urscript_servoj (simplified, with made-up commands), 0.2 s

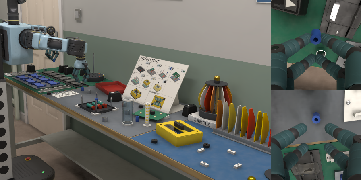R joints 81 68 -91 127 -99 84 67, 377 -232 66, 0 0 -100, -99 13 0, 26, tips 19 -21 131, 19 21 131, -19 21 131, -19 -21 131. L joints 101 68 -106 94 -87 84 -142, 484 375 106, 0 0 -100, -98 -21 0, 9, tips 18 12 131, 19 -13 131, -19 -6 128, -19 5 128. Torso joints 654. Base. Camera -776 -2142 604, 62 74 -26, 77 -64 2
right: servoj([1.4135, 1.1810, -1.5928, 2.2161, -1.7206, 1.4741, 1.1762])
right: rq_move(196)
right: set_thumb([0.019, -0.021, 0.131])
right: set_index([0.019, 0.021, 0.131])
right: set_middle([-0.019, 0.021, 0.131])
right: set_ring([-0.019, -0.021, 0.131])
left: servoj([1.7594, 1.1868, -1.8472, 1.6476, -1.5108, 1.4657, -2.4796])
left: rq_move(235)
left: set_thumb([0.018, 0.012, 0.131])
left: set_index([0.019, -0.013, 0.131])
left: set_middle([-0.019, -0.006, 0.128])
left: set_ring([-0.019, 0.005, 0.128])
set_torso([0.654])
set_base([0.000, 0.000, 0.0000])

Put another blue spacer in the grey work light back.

right: servoj([1.3977, 1.1779, -1.6033, 2.2117, -1.7406, 1.4578, 1.1776])
right: rq_move(214)
right: set_thumb([0.019, -0.019, 0.130])
right: set_index([0.019, 0.018, 0.130])
right: set_middle([-0.019, 0.017, 0.130])
right: set_ring([-0.019, -0.017, 0.130])
left: rq_move(255)
left: set_thumb([0.018, -0.003, 0.124])
left: set_index([0.019, 0.010, 0.118])
left: set_middle([-0.019, 0.010, 0.119])
left: set_ring([-0.019, -0.012, 0.119])
